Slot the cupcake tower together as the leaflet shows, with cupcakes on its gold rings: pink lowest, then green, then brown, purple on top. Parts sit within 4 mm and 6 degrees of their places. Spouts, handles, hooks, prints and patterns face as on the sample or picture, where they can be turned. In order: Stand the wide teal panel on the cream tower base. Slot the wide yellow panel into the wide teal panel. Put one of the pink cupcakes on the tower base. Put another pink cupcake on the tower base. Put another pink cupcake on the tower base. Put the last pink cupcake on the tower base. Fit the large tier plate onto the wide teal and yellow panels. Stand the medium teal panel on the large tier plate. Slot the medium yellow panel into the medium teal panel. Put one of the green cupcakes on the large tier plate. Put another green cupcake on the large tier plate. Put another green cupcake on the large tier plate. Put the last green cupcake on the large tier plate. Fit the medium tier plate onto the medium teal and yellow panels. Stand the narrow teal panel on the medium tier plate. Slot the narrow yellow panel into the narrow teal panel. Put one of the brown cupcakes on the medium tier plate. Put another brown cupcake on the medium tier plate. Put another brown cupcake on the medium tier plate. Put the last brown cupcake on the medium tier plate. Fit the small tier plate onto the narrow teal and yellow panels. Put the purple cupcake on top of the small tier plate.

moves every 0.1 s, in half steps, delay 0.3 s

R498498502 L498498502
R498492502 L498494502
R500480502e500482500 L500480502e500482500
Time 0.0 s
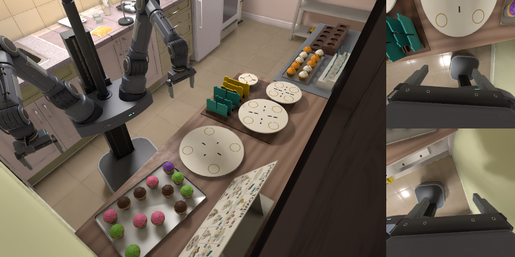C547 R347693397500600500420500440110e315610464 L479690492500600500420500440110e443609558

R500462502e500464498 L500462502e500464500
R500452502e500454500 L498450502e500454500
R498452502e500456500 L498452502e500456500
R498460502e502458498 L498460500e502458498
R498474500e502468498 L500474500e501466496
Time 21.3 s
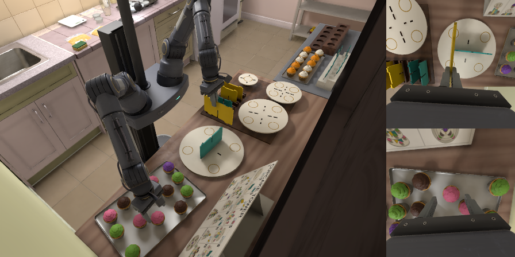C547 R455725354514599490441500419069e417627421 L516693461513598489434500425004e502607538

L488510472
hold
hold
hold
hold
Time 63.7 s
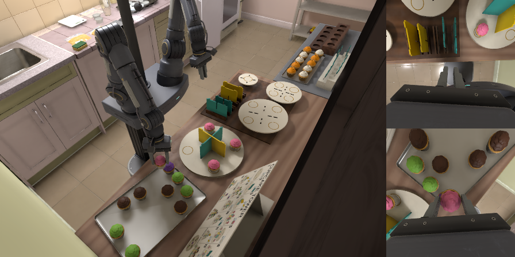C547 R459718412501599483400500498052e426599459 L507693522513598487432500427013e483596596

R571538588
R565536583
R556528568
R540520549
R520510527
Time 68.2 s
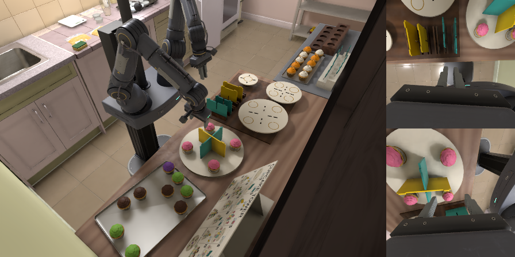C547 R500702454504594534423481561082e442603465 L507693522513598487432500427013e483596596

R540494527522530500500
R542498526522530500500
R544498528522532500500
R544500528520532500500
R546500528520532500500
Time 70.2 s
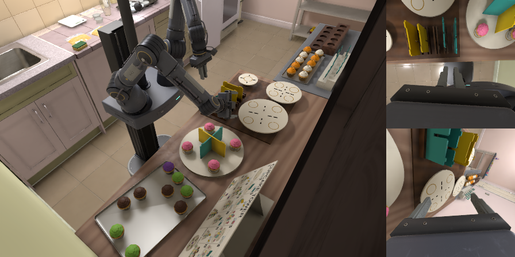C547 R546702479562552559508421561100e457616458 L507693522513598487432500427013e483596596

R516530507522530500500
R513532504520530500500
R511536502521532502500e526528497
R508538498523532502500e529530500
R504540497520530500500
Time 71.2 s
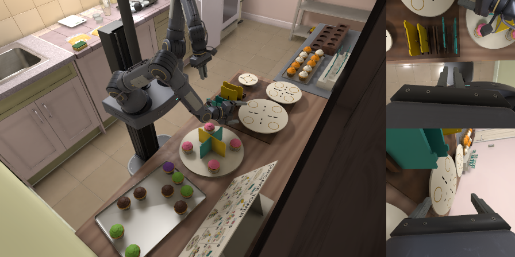C547 R553720480587536534532407515100e468630454 L507693522513598487432500427013e483596596

hold
R511502504
R524508509
R536514515
R538516515
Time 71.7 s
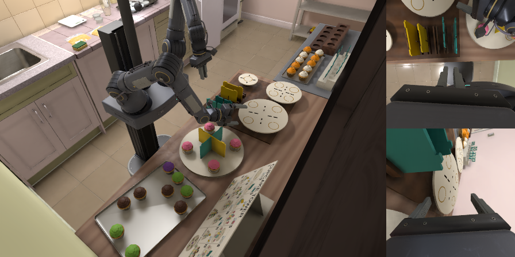C547 R554722480589535531533406511100e470631455 L507693522513598487432500427013e483596596

R535514513
R529510513
R516506507
hold
hold
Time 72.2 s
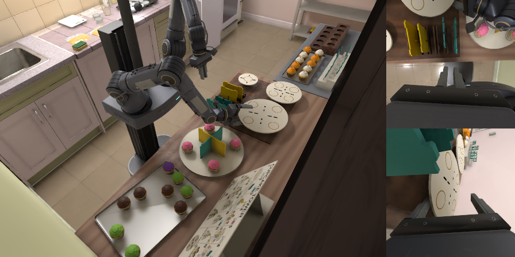C547 R563726484589535531533406511100e475637458 L507693522513598487432500427013e483596596

R496498501500500500460
R498498500500500500460
R498498500500500498460
R498498500500500498460
R498498500500500500460
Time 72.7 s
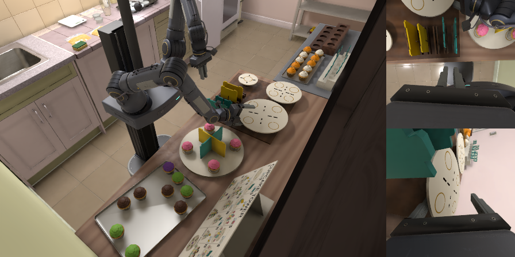C547 R565727484589535531533406511091e475638458 L507693522513598487432500427013e483596596

R498498500500500500460
R498496500500500500460
R496498501500500500460
R498498500500500500467
hold
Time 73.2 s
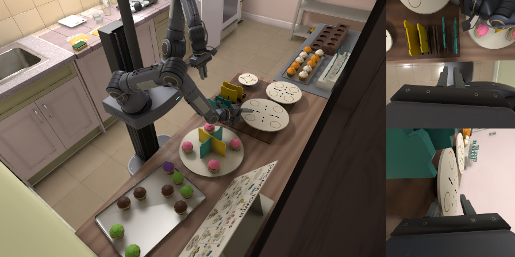C547 R565727484589534531532406511033e475638458 L507693522513598487432500427013e483596596

hold
hold
hold
hold
hold
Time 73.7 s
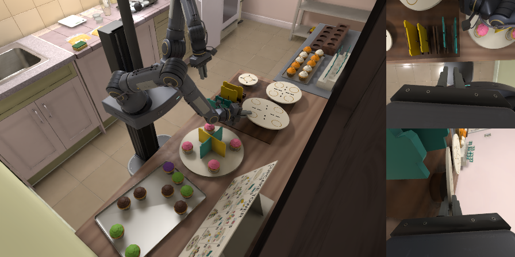C547 R566724484590529531528404510006e476639457 L507693522513598487432500427013e483596596

R491496498499500504500
R491474498502500498500e490484500
R487450496504500489500e483476495
R482428493506500480500e477472488
R460426482507500482500e463462477
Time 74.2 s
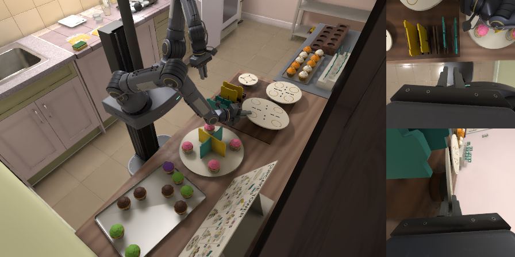C547 R565723484591528532527404509006e475638457 L507693522513598487432500427013e483596596

R437428470504500489500e448446474
R419434461501504494500
R414442458501506494500
R411454454502512491500
R406460449502518489500
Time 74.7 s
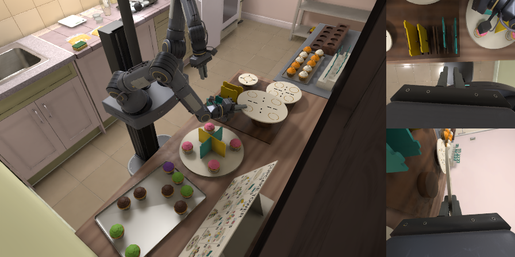C547 R553706478593518531517402506006e463625452 L507693522513598487432500427013e483596596

R402472448502522487500e454476483
R402480446502524487500
R402488446502526487500
R401492444502526487500
R402502448502524487500
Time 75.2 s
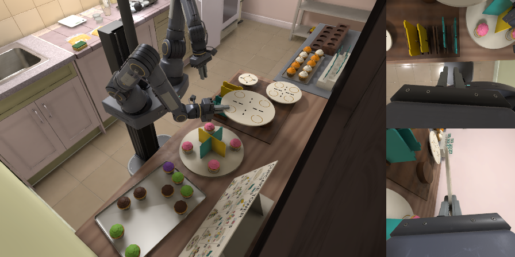C547 R529697465598510517510401502006e449617447 L507693522513598487432500427013e483596596

R402512448502520487500e491536453
R407530451500514492500
R411544454501510494500
R416554458
R426558466
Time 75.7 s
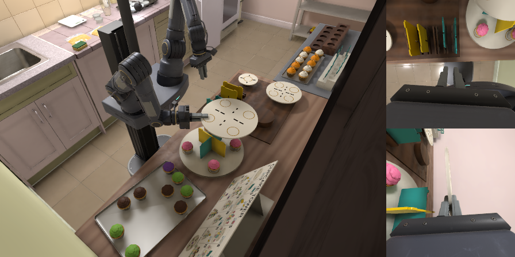C547 R504699452600502498502400500006e444622436 L507693522513598487432500427013e483596596

R449552478e488568449
R473542489e482556459
R489522498e487532476
Re494514491
R498498502
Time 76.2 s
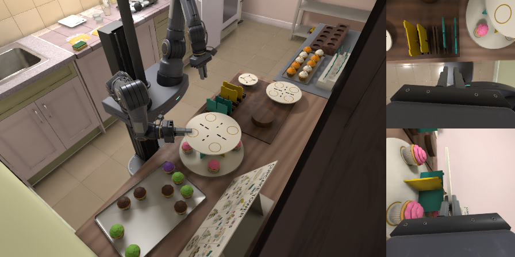C547 R489713444600500495500400500006e441639422 L507693522513598487432500427013e483596596

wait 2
R500504502499500496500
R501512504
R499516504
R499514504e493522485
R498508502
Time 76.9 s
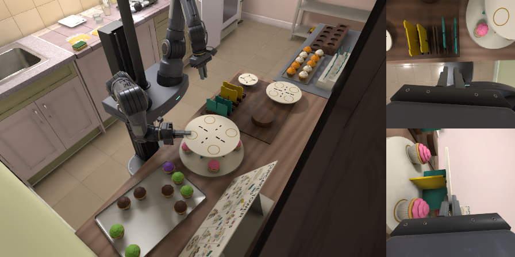C547 R489715444600500495500400500006e441643420 L507693522513598487432500427013e483596596

hold
hold
R498498500
R496498499498500500516
hold
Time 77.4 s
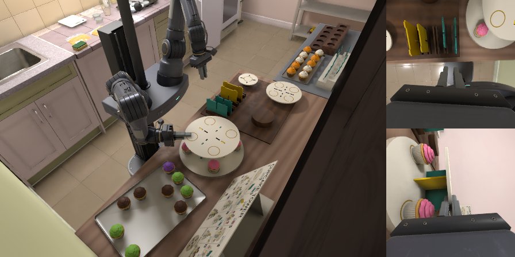C547 R489717444600499495499400500006e440646418 L507693522513598487432500427013e483596596

R498498500500502500500
hold
R498498502500500500500
hold
hold
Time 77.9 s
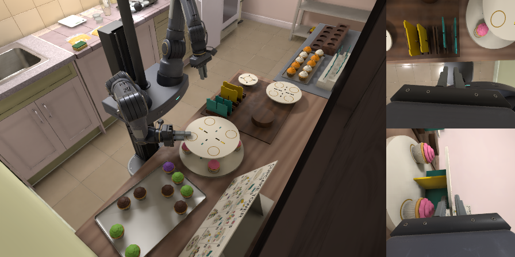C547 R489717444600499494499400500022e439646418 L507693522513598487432500427013e483596596

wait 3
R500500502
hold
hold
R498498502
hold
R495498503500500500508 L500502500
R476498503e475506489 L510512488500498500500
R454500503e446512474 L522526475500494500500
R431500503e418516467 L534544456500490500500
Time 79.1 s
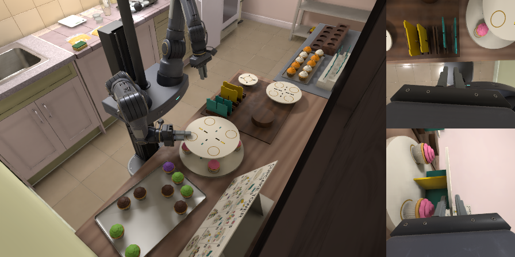C547 R489717444600499495499400500022e439646418 L507693522513598487432500427013e483596596

R423498503496498499500e419512473 L546556442500488500500
R444494497485490499500 L553564437500488500500
R479490488473482497500 L553562438500488498500
R498490482467480496500 L545552450498490498500
R504490479467480496500 L530536466498494498500
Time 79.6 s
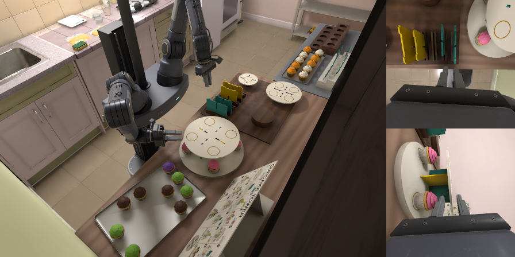C547 R474717444600499495499400502030e424647412 L515703512513599489437500422013e496597575

R506488478465480497500 L515518483498496500500
R506488480465480497500
R506488480467482496500 L500498502
R506488480467480498500
R506488480467480498500
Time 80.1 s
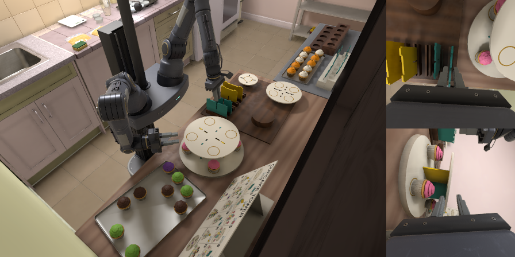C547 R474715439599498514493405531030e424639416 L524713502514598489442499418013e503600563

R504488481465480499539
R505486483467482500500
R505484483467482500500
R505484483465480501500
R503484483465480501500
